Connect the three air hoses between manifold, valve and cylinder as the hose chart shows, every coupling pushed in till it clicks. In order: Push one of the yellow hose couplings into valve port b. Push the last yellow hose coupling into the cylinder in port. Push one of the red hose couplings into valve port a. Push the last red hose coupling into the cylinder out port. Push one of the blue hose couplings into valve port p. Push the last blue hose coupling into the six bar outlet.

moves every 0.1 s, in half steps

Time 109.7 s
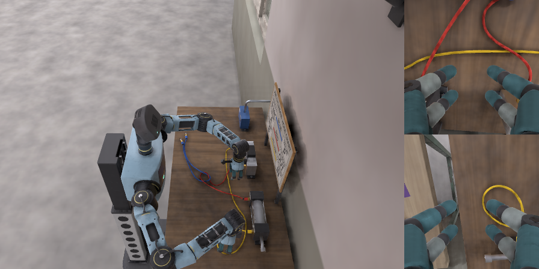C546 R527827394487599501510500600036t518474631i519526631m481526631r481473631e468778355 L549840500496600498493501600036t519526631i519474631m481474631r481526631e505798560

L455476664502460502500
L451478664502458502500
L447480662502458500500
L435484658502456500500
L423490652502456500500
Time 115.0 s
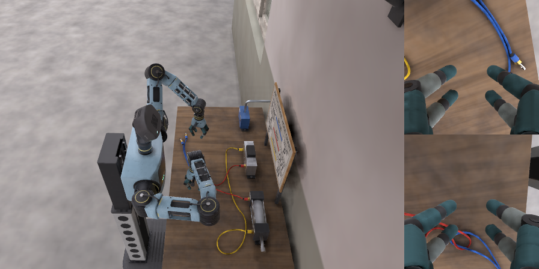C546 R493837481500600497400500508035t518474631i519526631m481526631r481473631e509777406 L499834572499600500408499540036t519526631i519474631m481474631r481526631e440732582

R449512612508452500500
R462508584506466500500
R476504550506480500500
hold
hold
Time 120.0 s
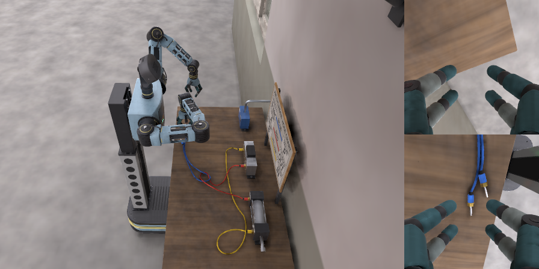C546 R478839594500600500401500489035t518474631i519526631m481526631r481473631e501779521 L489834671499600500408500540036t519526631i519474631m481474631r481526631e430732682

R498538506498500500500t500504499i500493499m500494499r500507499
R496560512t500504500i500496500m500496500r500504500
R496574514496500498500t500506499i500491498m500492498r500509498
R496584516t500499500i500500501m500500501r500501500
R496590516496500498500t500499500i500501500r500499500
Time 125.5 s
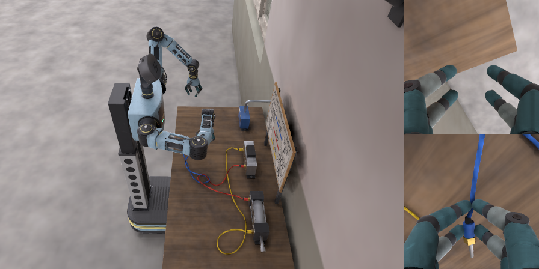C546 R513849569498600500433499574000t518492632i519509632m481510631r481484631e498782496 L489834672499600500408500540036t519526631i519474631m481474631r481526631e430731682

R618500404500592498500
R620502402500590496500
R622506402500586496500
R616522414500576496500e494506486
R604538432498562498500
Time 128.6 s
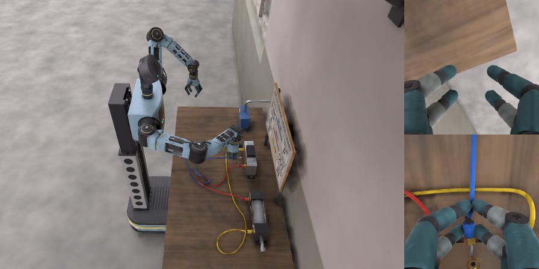C546 R549859547495600500505500600000t518492632i519508632m481510631r481484631e497788495 L489834671499600500408500540036t519526631i519474631m481474631r481526631e429732682

R522496506
R520496502500504504500
R522498500
R522498498
R524498498
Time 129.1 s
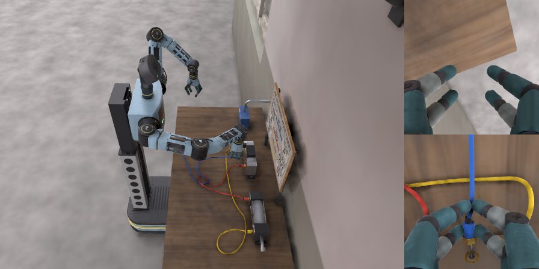C546 R554859548492600500508501600000t518492632i519508632m481510631r481484631e499789501 L489834671499600500408500540036t519526631i519474631m481474631r481526631e429732682

R526498498
R526498498
R528500498
R530500498
R528500498
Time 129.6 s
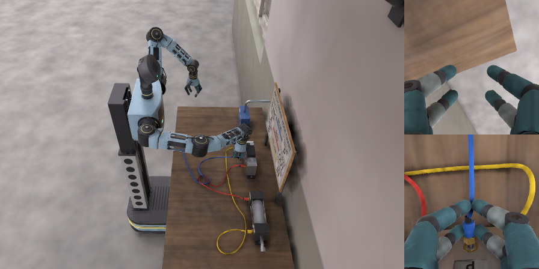C546 R559859548492600500508501600000t518492632i519508632m481509631r481484631e500790507 L488834671500600500408500540036t519526631i519474631m481474631r481526631e429732682

R528498498
R526500498
hold
Rm500475486
hold
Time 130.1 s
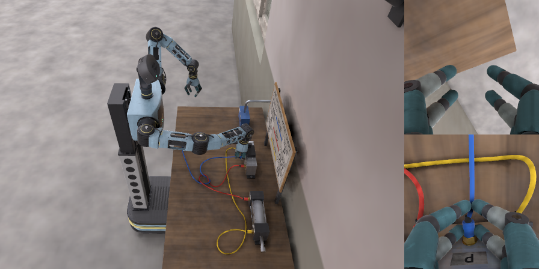C546 R561859548492600500508501600000t518492632i519508632m481509631r481483631e500791512 L488834671500600500408500540036t519526631i519474631m481474631r481526631e430732682

hold
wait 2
R502500498
R496500498
R494500498
R494498498502500500500
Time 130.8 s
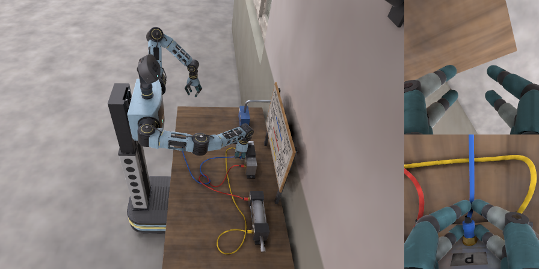C546 R561859548492600500508501600000t518492632i519508632m481509631r481483631e500791510 L489834671499600500408500540036t519526631i519474631m481474631r481526631e430732682

R496498498
hold
hold
Rt501516491i500476486m500478488r500522490
R500498498t501503496i500492494m500493495r500510495
Rt501488499i500511499m500510500r500496500
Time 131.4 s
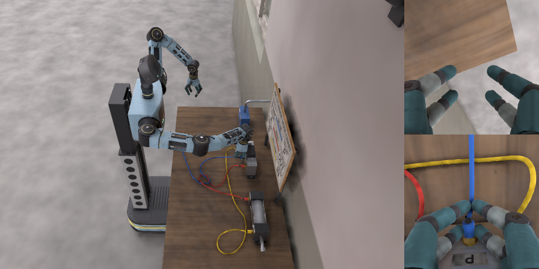C546 R561859548492600501508500600001t518491632i519508631m481510631r481483631e500791509 L489834671499600500408500540036t519526631i519474631m481474631r481526631e429732682

R498492498t501483499i500518499m500516500r500491500
R488470498t500482501i500520501m500518501r500490501
R476446492t500491500i500513500m500511500e496468462
R454424474i500505500m500504500r500497500e490454428
R436412454e478448404 Le504498502
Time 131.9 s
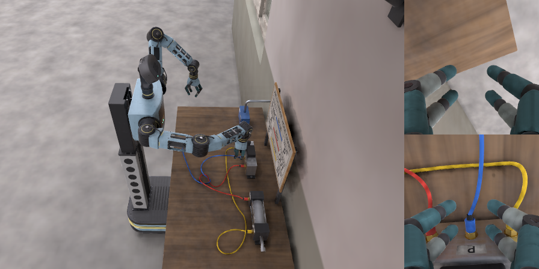C546 R559854548492600501508500600037t519474631i519527631m481526631r481474631e500787503 L489834672499600500408499540036t519526631i519474631m481474631r481526631e429732682

R416416426i500499500e460454378
R404424402e443460368
R398436386
R396444378
R394450376
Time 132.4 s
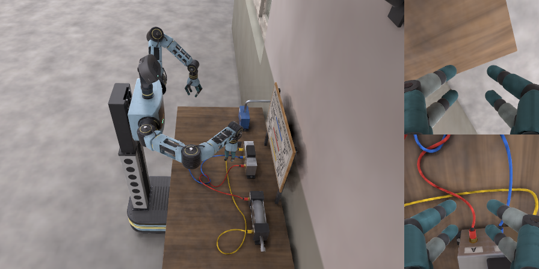C546 R541837529494600501508500600036t519474631i519526631m481526631r481474631e488779477 L489834671499600500408500540036t519526631i519474631m481474631r481526631e429732682

R396452376
R400456384
R410460394
R424468412
R440474430
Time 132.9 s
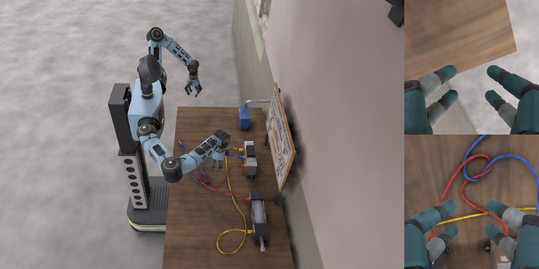C546 R522829507494600501508499600036t519474631i519526631m481526631r481474631e467778458 L489834671499600500408500540036t519526631i519474631m481474631r481526631e429732682

R460482454
hold
hold
hold
hold
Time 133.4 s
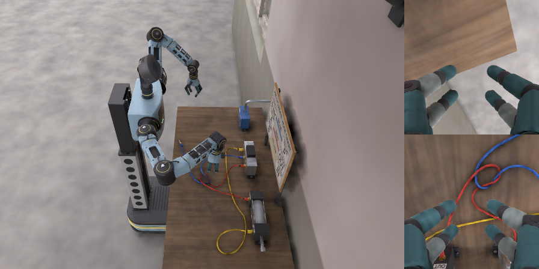C546 R518827501492600501508500600036t519474631i519526631m481526631r481474631e461778455 L489834671499600500408499540036t519526631i519474631m481474631r481526631e430732682

hold
hold
L496502498498506500500
L494508496494516500500
L492516490490530502500e494530530
L490524484484544502500e492546544
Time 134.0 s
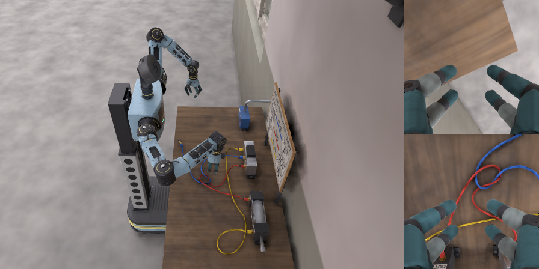C546 R518827501492600501508500600036t519474631i519526631m481526631r481474631e461778455 L488836670499600496413501549036t519526631i519474631m481474631r481526631e429734684

L488532474480562500500e490562556
L486542464474578498500e492580564
L486548450470594494500e496598568
L486554434466610492500e504616568
L486558416462626486500e516634564
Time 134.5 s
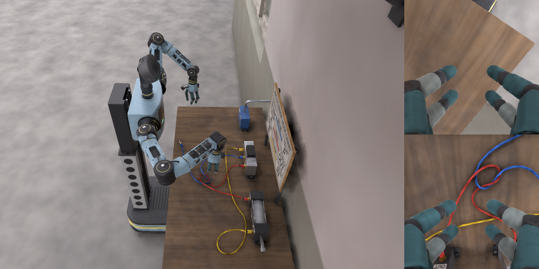C546 R518827501492600501508500600036t519474631i519526631m481526631r481474631e461778455 L485845661493598479456516588036t519526631i519474631m481474631r481526631e428750696

L488560398458642480500e534648556
L490558382454658472500e552656544
L489554366452670464500e570662528
L489546352450682456500e586668510
L487538342448690448500e604660486
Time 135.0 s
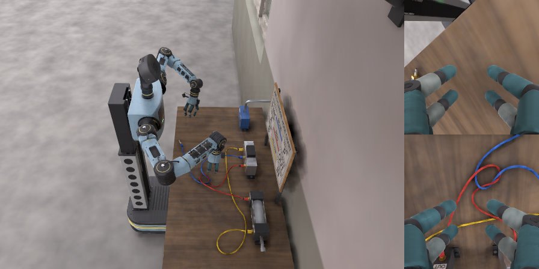C546 R518827501492600501508500600036t519474631i519526631m481526631r481474631e461778455 L483855639481591464552540575036t519526631i519474631m481474631r481526631e438781704

L485526338448698442500e620646462
L481516338450702438500e634626439
L477506344452706436500e640606419
L473500352456704436500e642586401
L471494364460702436500e636564387
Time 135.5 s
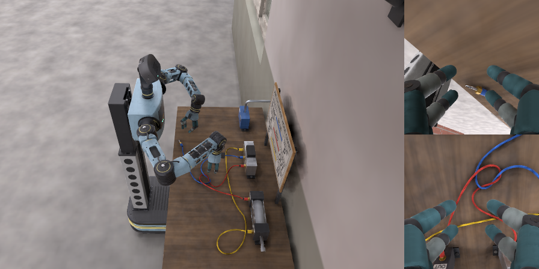C546 R518827501492600501508500600036t519474631i519526631m481526631r481474631e461778455 L480859608468590470584512447036t519526631i519474631m481474631r481526631e464806693

L470490378466696440500e628542379
L470488394474686442500e615520374
L470486410482674446500
L474486424488660452500
L478488438494644456500
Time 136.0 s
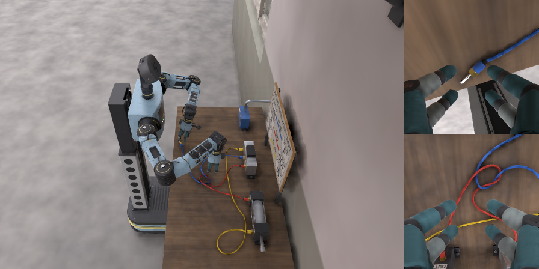C546 R518827501492600501508500600036t519474631i519526631m481526631r481474631e461778455 L475857587480597490471484406036t519526631i519474631m481474631r481526631e487811668

L480490450498626462500
L484490460502604468500
L488492470504582476500e528486432
L492494480504558482500
L492496488502536490500
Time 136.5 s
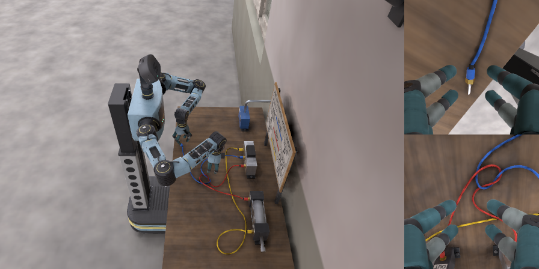C546 R518827501492600501508500600036t519474631i519526631m481526631r481474631e461778455 L472856578498600500413499451036t519526631i519474631m481474631r481526631e495808652

hold
hold
hold
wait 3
L498500504
hold
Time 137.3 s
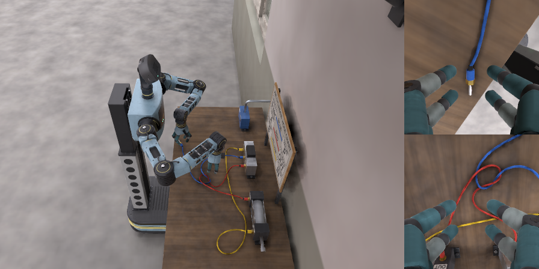C546 R518827501492600501508500600036t519474631i519526631m481526631r481474631e461778455 L472855578500600500411500455036t519526631i519474631m481474631r481526631e495808650

hold
L498500504
hold
hold
L498516502498504498500t500497500i500503500m500503500r500497500
L498532500496510498500t500496500i500504500m500505500r500496500
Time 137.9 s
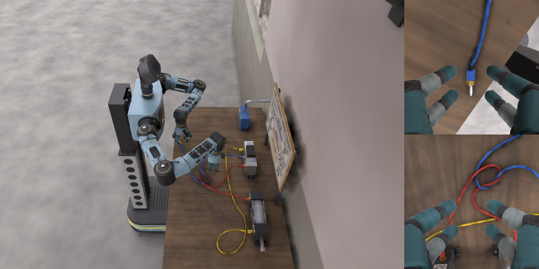C546 R518827501492600501508500600036t519474631i519526631m481526631r481474631e461778455 L472856578500600500410500456035t519526631i519474631m481474631r481526631e495808650

L498548500494514496500t500496500i500504500m500504500r500496500
L498556500494516496500t500498500i500503500m500504500r500497500
L498558502494514496500t500493498i500511497m500511497r500489497
L498554502t500498499i500503499m500504499r500497499
L498544502t500494498i500509497m500509497r500491497
